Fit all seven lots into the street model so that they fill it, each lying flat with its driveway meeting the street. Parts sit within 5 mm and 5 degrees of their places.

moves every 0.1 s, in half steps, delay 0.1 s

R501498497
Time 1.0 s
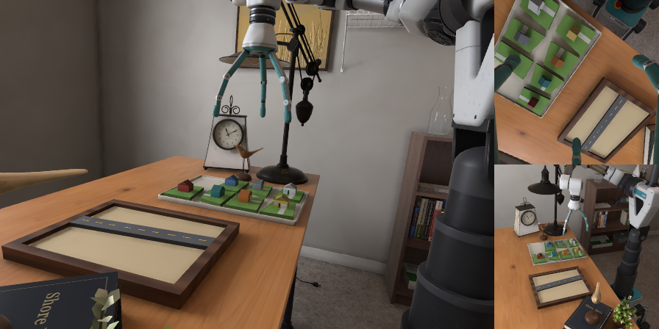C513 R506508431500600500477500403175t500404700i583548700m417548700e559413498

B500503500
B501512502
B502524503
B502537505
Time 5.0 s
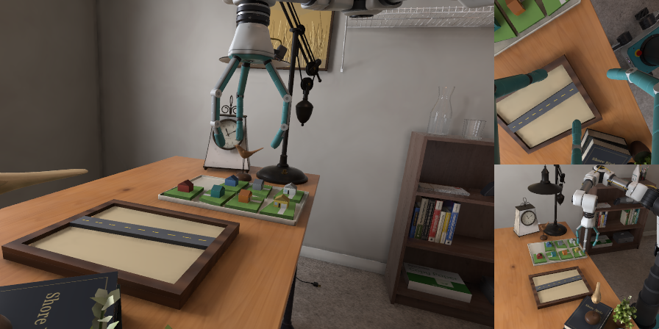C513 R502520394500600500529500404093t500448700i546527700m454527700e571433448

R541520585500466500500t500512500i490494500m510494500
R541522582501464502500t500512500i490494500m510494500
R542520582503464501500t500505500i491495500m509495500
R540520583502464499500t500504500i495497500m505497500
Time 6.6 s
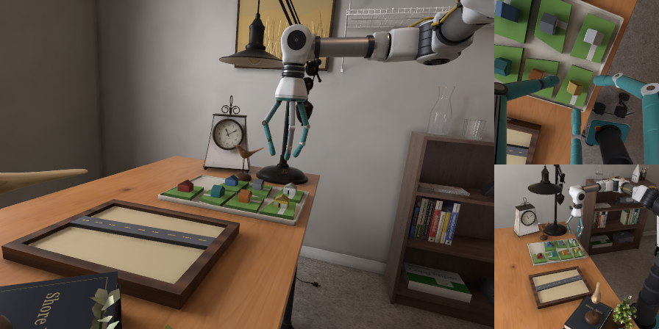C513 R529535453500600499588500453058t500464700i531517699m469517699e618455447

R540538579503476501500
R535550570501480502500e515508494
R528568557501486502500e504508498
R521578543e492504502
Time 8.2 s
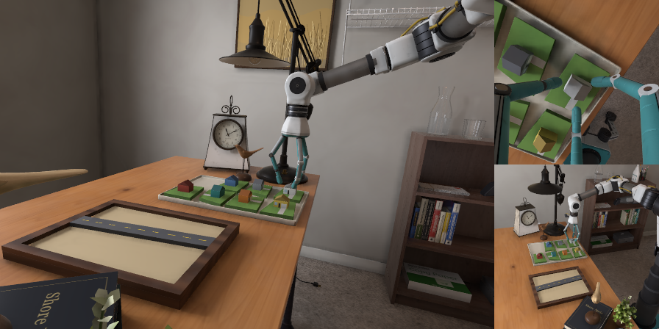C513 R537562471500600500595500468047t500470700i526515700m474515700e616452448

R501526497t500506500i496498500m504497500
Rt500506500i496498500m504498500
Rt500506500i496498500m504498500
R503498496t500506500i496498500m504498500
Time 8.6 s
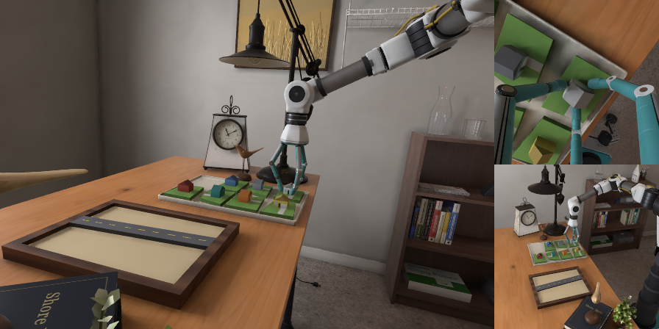C513 R537566471500600500595500469036t500478700i522513699m478512699e614451448

Rt500506500i496498500m504498500
Rt500502500i496498500m504498500
Rt500502499i497499499m502499499
Rt500506497i492496497m508496497
Rt500508498i491495497m509495497
hold
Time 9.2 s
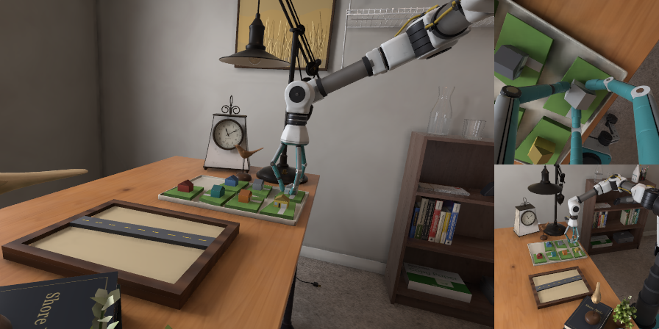C513 R537566471499600500595501469027t500483699i519511699m481510699e614451448

R502494495m509495497
R502494492t500504498i491496497m509496497
hold
R502494495
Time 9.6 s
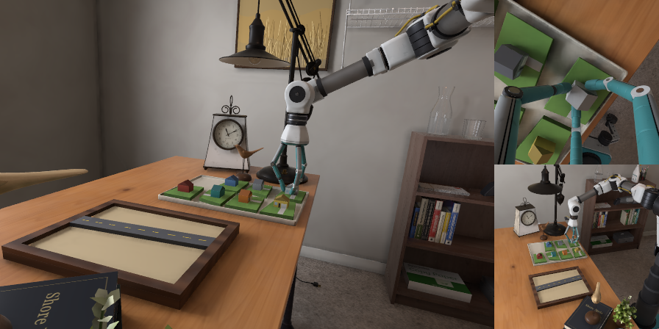C513 R537566471499600500595501469025t500485699i518510699m482510699e614451448

hold
hold
R501492497
R499474494t500504499i490497497m510497497
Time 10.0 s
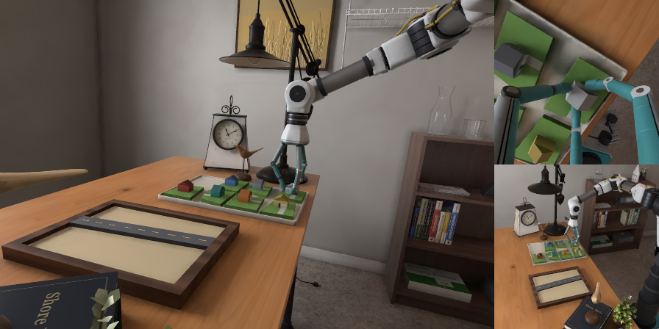C513 R537566471499600500595501469025t500485698i518510699m482510699e614451448

R492450489
R470420469500494500500
R448406449500486500500
R422412426499468498500
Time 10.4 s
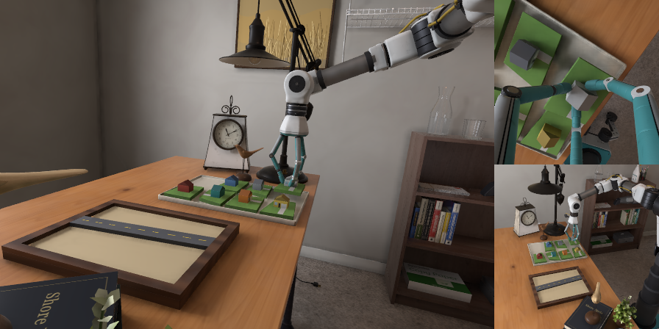C513 R534557468499600500596501471025t500485698i518511699m482510699e616451448

R407432414499450498500
R399456409499436498500t500503500m510498498
R399472409497428499500
R403482411497422499500
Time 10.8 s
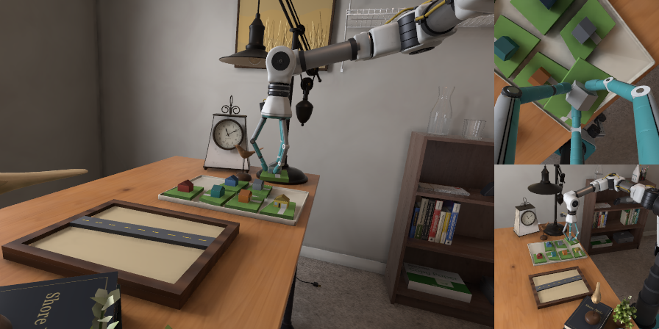C513 R518546454500600500600500500025t500485699i518511699m482510699e606449450

R404488413497420499500m511497497
R407494416497418499500i490497497
R411496418497416499500e391486495
R412496420497414499500
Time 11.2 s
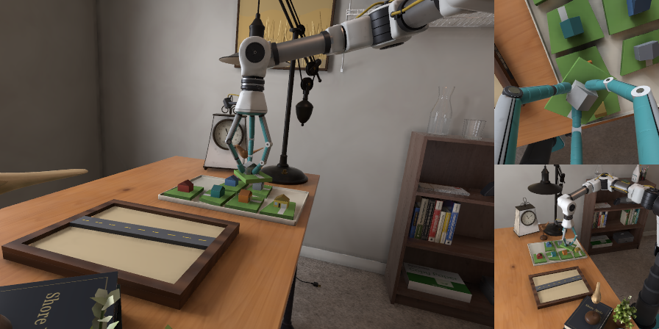C513 R501545440502600499588499547025t500485699i518511699m482511699e588447451

R413494422498414501500
R416496423497414499500t500502499i490498497
R418498423497414499500
R418496423499412498500
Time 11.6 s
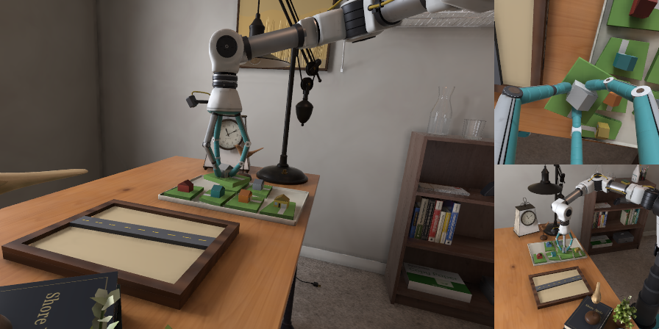C513 R486545426503600498553500585025t500485699i518511699m482511699e568444449

R417496422500412500500m511498497
R417496422500412500500e393498453
R416496423500414500500
R415496421502414499500
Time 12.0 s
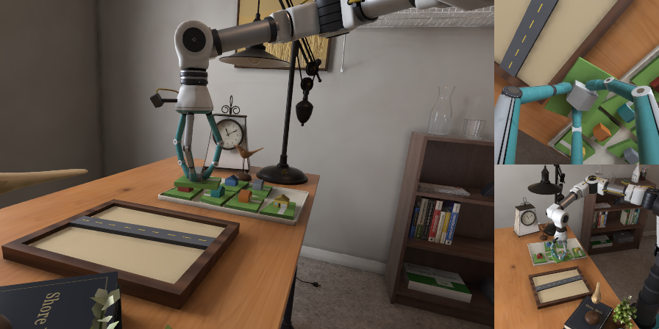C513 R469545412505600500496500600026t500485699i518511699m482511699e545444440

R414498419502414499500
R413496417502414499500
R413496417502416499500
R411496414502418499500
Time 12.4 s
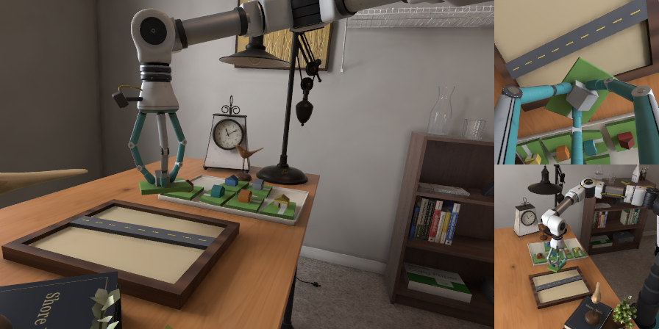C513 R456545400506600503453500588026t500485699i518511699m482511699e533444431

R406496412502420499500t500501500
R402496410502422499500
R401502408503426501500
R404522409503434501500m510497497
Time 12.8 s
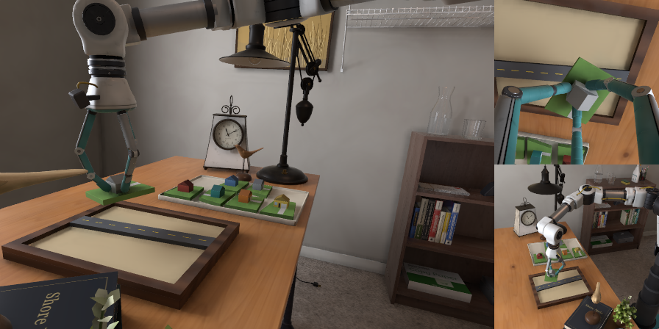C513 R439545386505600506417500556026t500485699i518511699m482511699e517447416

R412546416503446501500
R438564440501466502500
R466562466m511497497
R490542490
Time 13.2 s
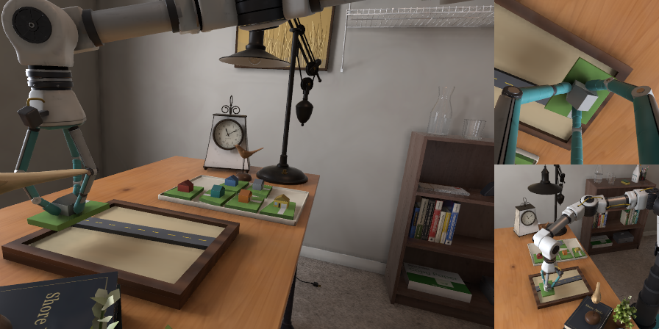C513 R424553373503600508405501530026t500485699i518511699m482511699e504454396

R499518498
R503502501501500502500
hold
hold
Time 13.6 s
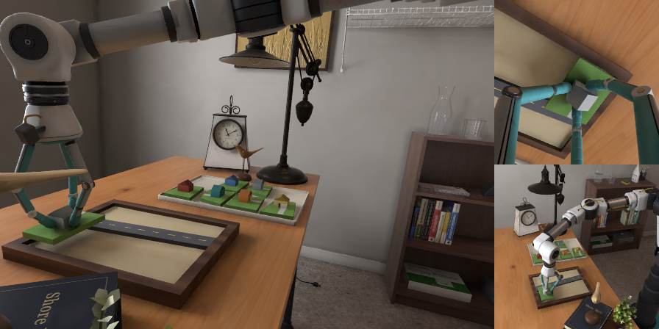C513 R423557372502600508404499529026t500485699i518511699m482511699e503458393

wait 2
R501500502502498499500
R500502504504496498500
R500506504
R500508500
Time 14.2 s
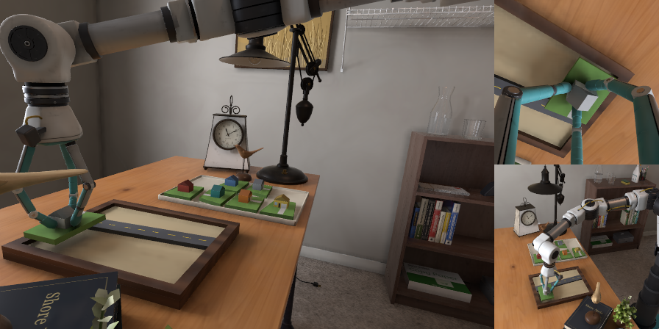C513 R423558373503600509404500528026t500485699i518511699m482511699e503458392

R501512497
R503514496
R503512496500500500500
R502510495
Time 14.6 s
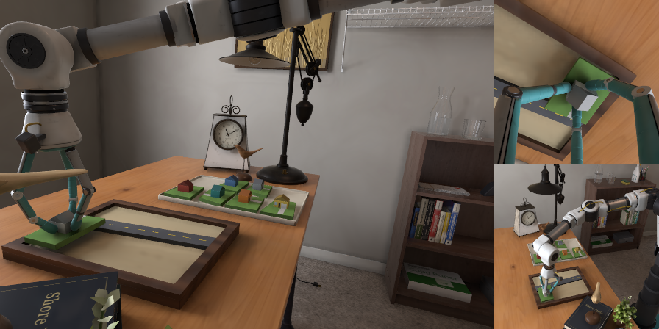C513 R423561373503599510404500527026t500485699i518511699m482511699e503460390

R500506496498500501500
R500504496496500502500
R498502501492500502500
R497502504490500503500i489498498
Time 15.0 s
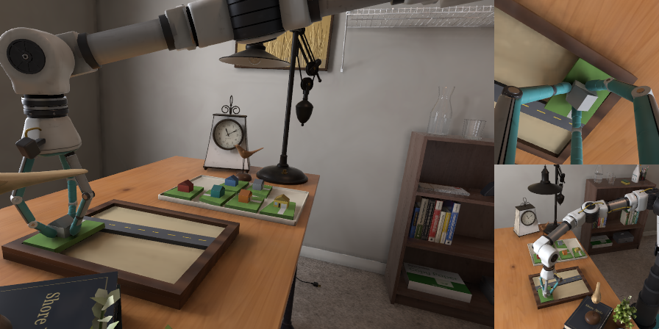C513 R422562373502600508404500527026t500484699i518511699m482510699e503461390

R497504506488500504500i489498497
R497506506490500503500i490498498
R497504504
R500502500496500502500
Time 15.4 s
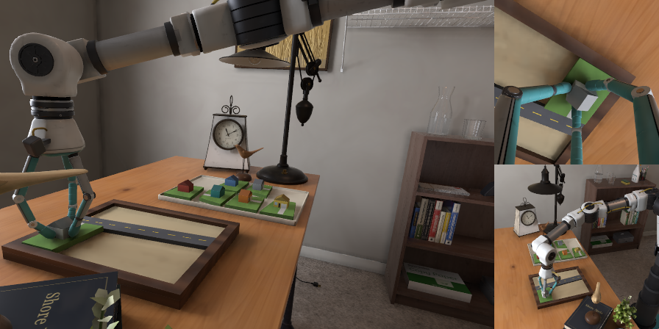C513 R421564374501600502404500527026t500484699i518511699m482510699e504463392

hold
Ri490498497
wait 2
Rt500501500i495499499m506499499
R502494499t500501500i500500501m501500500
R502488499t500499500i501501500m499501500
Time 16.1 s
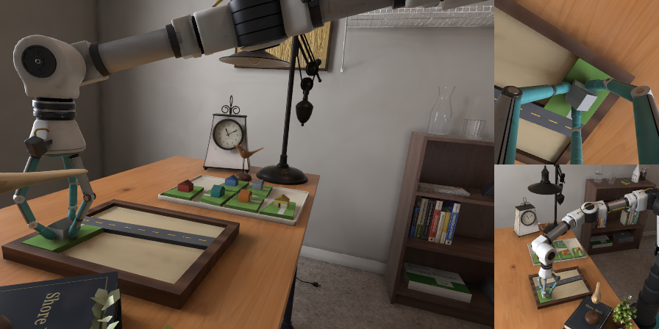C513 R421564374500600501404500527026t500484699i518510699m481510699e504463392

R504480498t500498500i501501500m499501500
R503462496t500497500i501502500m498502500
R505446497t500497500i502502500m498502500
R514438504500504500500t500490500i507504500m493504500
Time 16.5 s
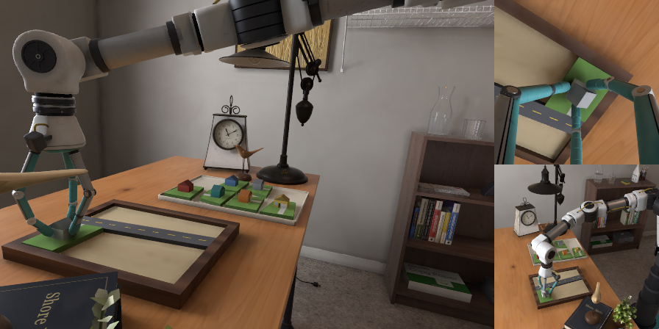C513 R421561374500600501404500527030t500482699i520511700m480511700e505462394

R532442513500510500500t500485500i512506500m489506500
R571454535497520499500t500487500m491505500e545456594
R604466555496528500500t500493500i504502500m496503500
R630480574494538501500
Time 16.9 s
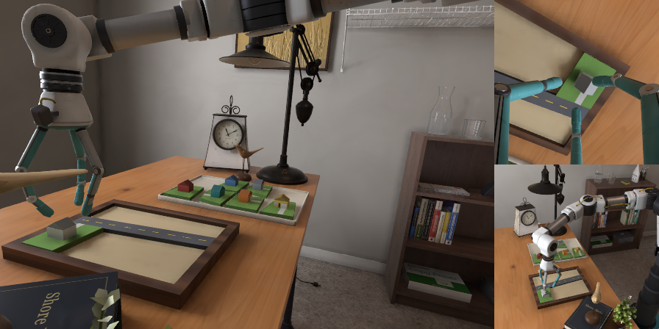C513 R428551377500600501406499534058t500466700i531518700m469517700e512452409

R636490581494544501500
R635496587493548499500
R629498590493552499500
R624498593492554502500
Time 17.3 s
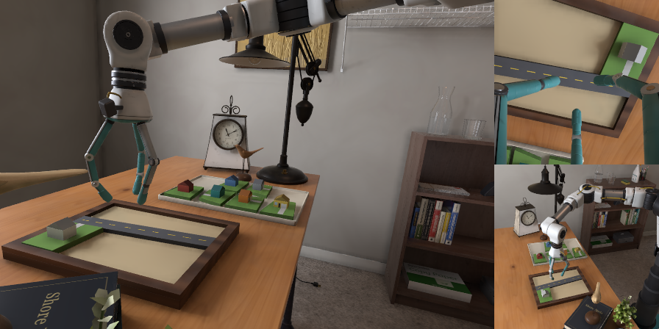C513 R451550392498600497418500557058t500465700i531517700m469518700e532448431

R621496594492556502500
R616496599493558504500
R612496604493558504500e642492563
R606498609494560506500
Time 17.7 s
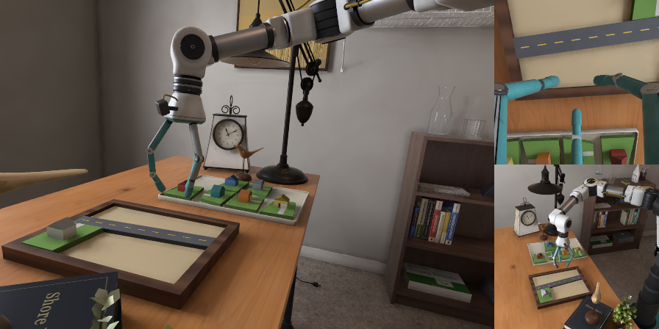C513 R469550406495600494438501579058t500465700i531517700m469518700e551448442

R601496614496560505500
R596498617496560505500
R593498620497558506500
R588500623497556506500
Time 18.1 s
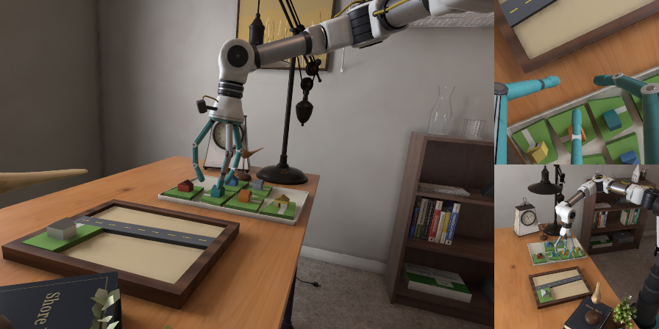C513 R486549426489599494470503595058t500465700i531517700m469518700e576447450

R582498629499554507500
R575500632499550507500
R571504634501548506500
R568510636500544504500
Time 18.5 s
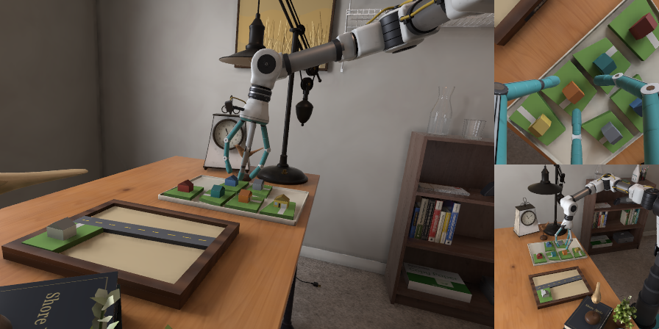C513 R500550449483598497503504600058t500465700i531517700m469518700e597448451

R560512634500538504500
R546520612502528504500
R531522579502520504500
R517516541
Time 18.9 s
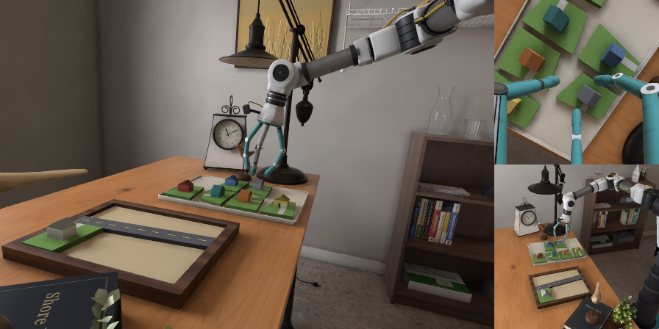C513 R511552472480598501526505596058t500465700i531517700m469518700e606448450

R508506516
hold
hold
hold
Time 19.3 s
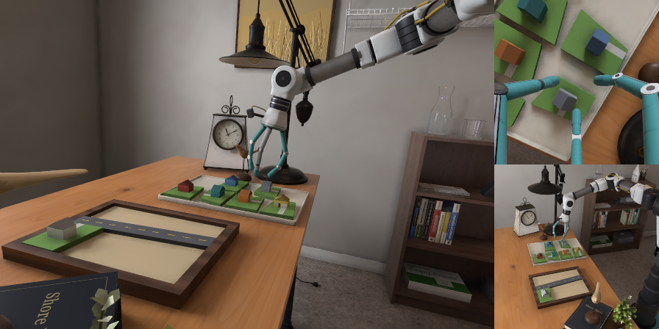C513 R513555478479598502531504595058t500465700i531517700m469518700e607448450

R512496489
R526498481500502500500
R537498476
R538498473
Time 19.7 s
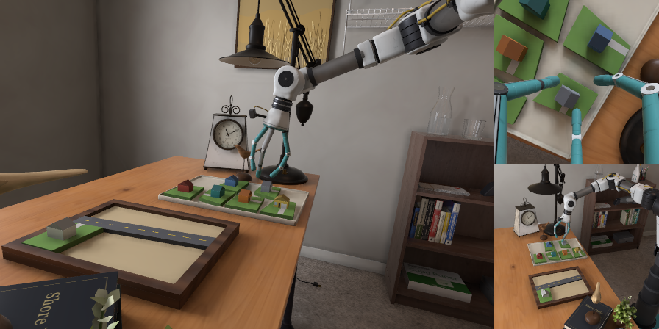C513 R516555476479598502531504595058t500465700i531517700m469518700e609448450

R526496481500502500500
hold
hold
hold
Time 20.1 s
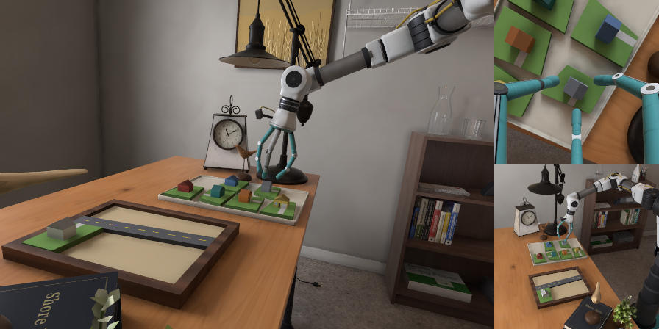C513 R519555474479598503532504595058t500465700i531517700m469518700e614448449

R501514497t500503500i497499500m503498500
R503530496500498500500t500505500i495498500m505497500
R503546496t500505500i495498500
R502548499t500505500i495497500m505497500
R502538499t500505500i496497500m505497500
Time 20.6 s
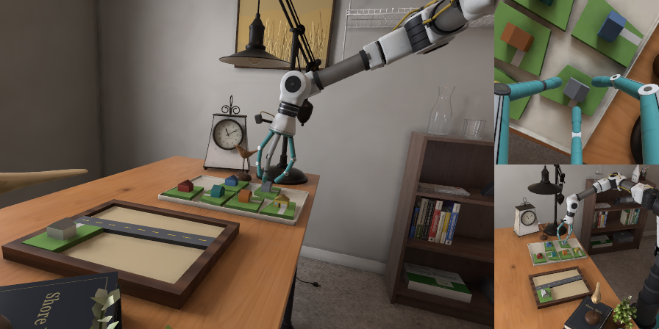C513 R519560474480598502532504595049t500469700i527516700m473515700e612448449

R501524497t500505500i496497500m505497500
R503512496t500505500i496497500m505497500
Rt500505500i495497500m505497500
Rt500505500i495498500m505497500
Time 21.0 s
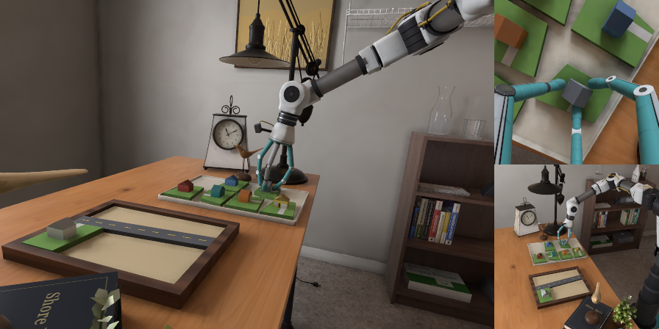C513 R520566474480598502531504595035t500476700i521512700m480512700e609448450

Rt500500499i495498500m500500499
Rt500504498i495497498m505497498
Rt500508498i491495497m510494497
Ri492496497
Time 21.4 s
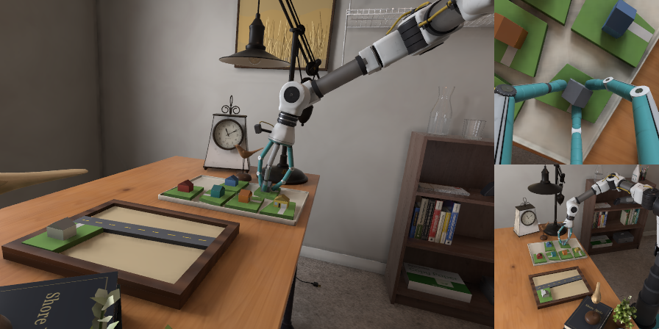C513 R520566474480598502531504595031t500478699i519510700m481511699e609449450

R501492497m509495498
R500474496i492496497
R498446492i491496497
R492408477500506500500m510496497
R482382458500514500500
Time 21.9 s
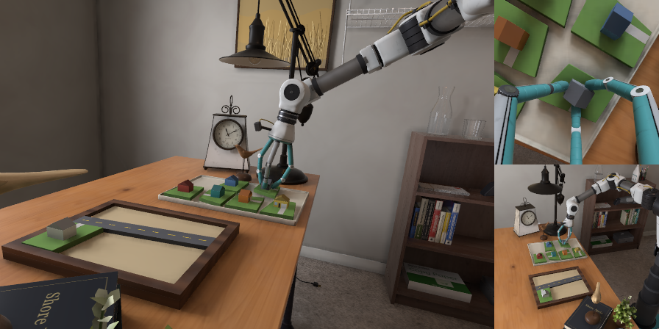C513 R519563474479598502531504595028t500480699i518510699m481510699e610448449

R465392426499532498500
R449422400498548496500
R436458380497560495500t500504498m510497497
R431482376496568493500
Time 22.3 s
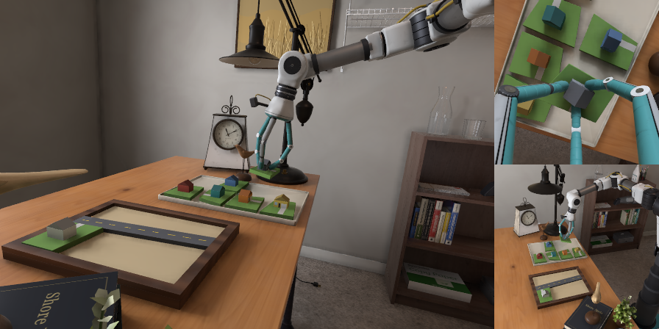C513 R514545464480598505546505589028t500480699i518510699m481510699e613446449

R433494375494574494500
R435496378495578496500
R436496380494580497500
R438496379494580497500e378504497
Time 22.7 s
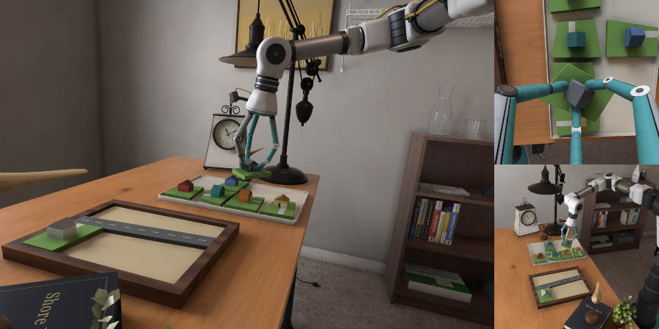C513 R501543440488599510582504557028t500480698i518510699m482510699e592449451

R436498380494580497500e377502491
R435496378495578498500t500503500i490497497m511498497
R434496376493576499500
R435502374494572501500
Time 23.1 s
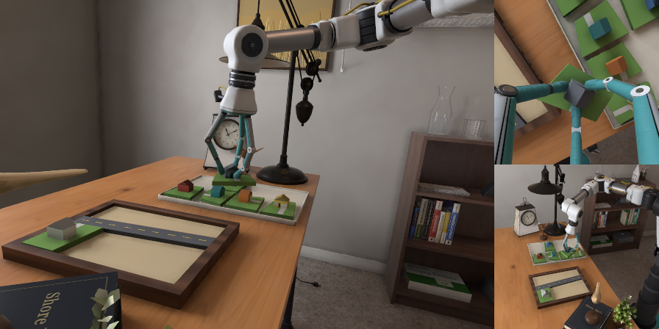C513 R491544422494599510598504519028t500480698i518510699m482510699e575449450

R437524377494562501500m510497497
R442548388496550502500
R460564421498530501500
R478562455
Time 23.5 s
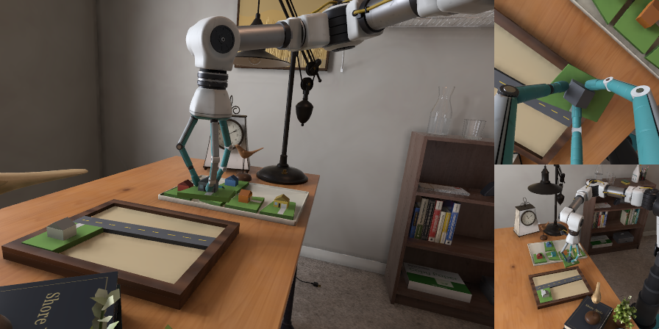C513 R480547402497600509598504480028t500480699i519510699m482511699e553452443

R496542484i490498497
hold
hold
R501498497t500502499
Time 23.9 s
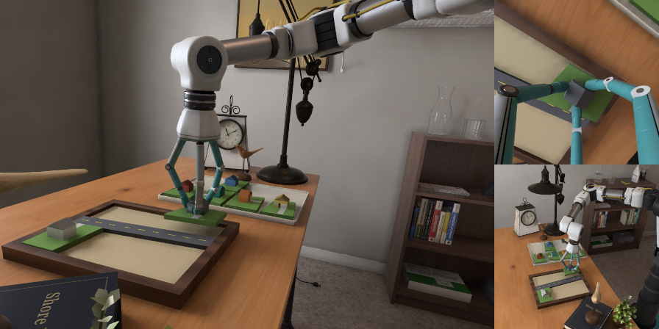C513 R477556396498600509597504474028t500481699i519511699m482511699e547456440

Rm510498497
R501498497498502501500
R498500501491504500500t500502500
R496504505486508499500i489497497
